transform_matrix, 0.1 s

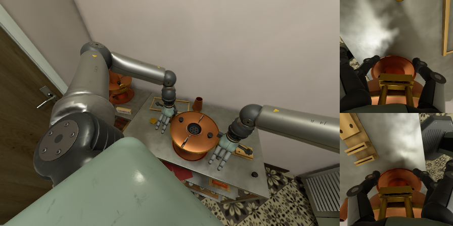R 485 22 131, 0 1 -100, -99 -11 0, 76, tips 0 -48 145, 23 102 129, 0 46 146, -23 100 131. L 445 366 129, 1 -1 -100, 99 12 1, 76, tips 0 47 145, 23 -102 129, 0 -46 147, -23 -103 129. Base. Head 43 49. Camera 111 54 728, 48 45 -75, 68 -73 0
right matrix: 0.115 -0.993 0.002 0.485 -0.993 -0.115 0.015 0.022 -0.014 -0.004 -1.000 0.131; gripper: 0.076; thumb: 0.000 -0.048 0.145; index: 0.023 0.102 0.129; middle: 0.000 0.046 0.146; ring: -0.023 0.100 0.131
left matrix: -0.119 0.993 0.010 0.445 0.993 0.120 -0.012 0.366 -0.014 0.009 -1.000 0.129; gripper: 0.076; thumb: 0.000 0.047 0.145; index: 0.023 -0.102 0.129; middle: 0.000 -0.046 0.147; ring: -0.023 -0.103 0.129
base: 0.000 0.000 0.000
head: 0.746 0.850

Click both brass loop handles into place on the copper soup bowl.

right matrix: 0.115 -0.993 0.001 0.485 -0.993 -0.115 0.014 0.022 -0.013 -0.002 -1.000 0.124; ring: -0.023 0.103 0.128
left matrix: -0.120 0.993 0.004 0.444 0.993 0.120 -0.006 0.367 -0.007 0.003 -1.000 0.117
